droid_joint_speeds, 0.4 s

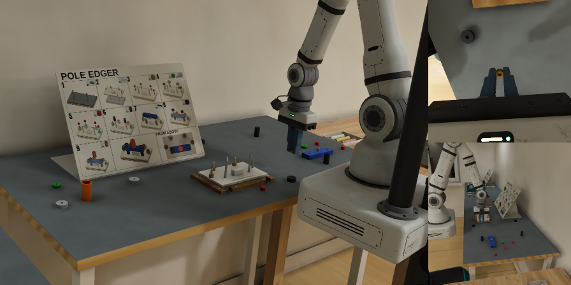R joints 9 17 144 -1 19 88, 362 -48 71, 0 -1 -100, 100 -10 0, 12. Torso joints 510. Base. Camera -563 1263 614, 65 -68 -33, -70 -71 8

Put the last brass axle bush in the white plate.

[-0.64, 0.09, -0.23, 0.00, 0.14, 0.64, 1.00, 0.000, 0.000, 0.000, 0.000]
